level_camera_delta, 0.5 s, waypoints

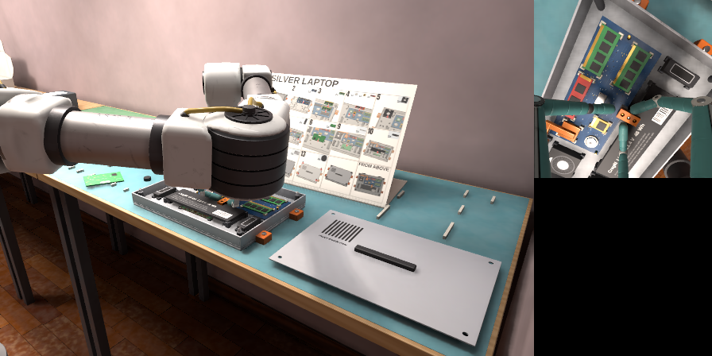R -93 415 802, 0 100 0, -60 0 -80, 28, tips 0 -21 168, 17 10 166, -17 10 166. Base. Camera 418, 0 39 92, 100 1 0

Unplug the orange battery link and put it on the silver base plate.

R501503500500500500479t500513495i488493496m512493496 B500500500
